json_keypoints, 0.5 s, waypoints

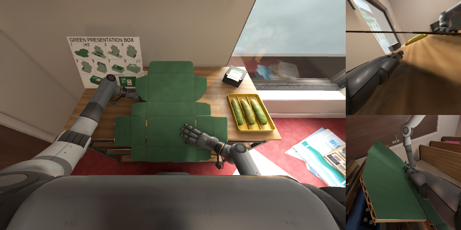R 368 -120 761, 67 37 -65, 10 81 57, 28, tips 58 103 74, 33 143 96, 6 153 101, -22 144 96. L 578 178 788, -12 -42 -90, -30 88 -37, 28, tips 58 -103 74, 33 -143 96, 6 -153 102, -22 -144 97. Base. Head 0 58. Camera 117 0 1390, 53 0 -85, 0 -100 0
{"right": {"points": [288.3, -165.1, 838.7, 365.7, -140.0, 747.3, 370.7, -100.9, 775.0], "thumb": [57.5, 103.3, 74.4], "index": [33.3, 142.9, 96.1], "middle": [5.6, 153.0, 101.1], "ring": [-21.9, 144.3, 96.4]}, "left": {"points": [592.3, 228.7, 895.7, 570.5, 199.4, 778.9, 584.6, 157.3, 796.6], "thumb": [58.1, -103.3, 73.5], "index": [33.3, -142.7, 96.2], "middle": [5.6, -152.6, 101.5], "ring": [-21.8, -143.8, 97.1]}, "base": [0.0, 0.0, 0.000], "head": [0.000, 1.014]}

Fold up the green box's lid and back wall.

{"right": {"points": [294.0, -165.0, 842.2, 361.1, -141.5, 742.5, 369.6, -101.7, 769.6], "thumb": [61.5, 101.3, 74.4], "index": [33.4, 141.0, 97.9], "middle": [5.6, 152.5, 101.7], "ring": [-22.0, 144.7, 95.9]}, "left": {"points": [595.0, 197.9, 913.7, 573.8, 169.2, 796.7, 586.8, 126.8, 814.5], "thumb": [57.8, -103.5, 73.5], "index": [32.8, -142.8, 96.1], "ring": [-22.3, -144.3, 96.7]}, "head": [0.002, 1.013]}
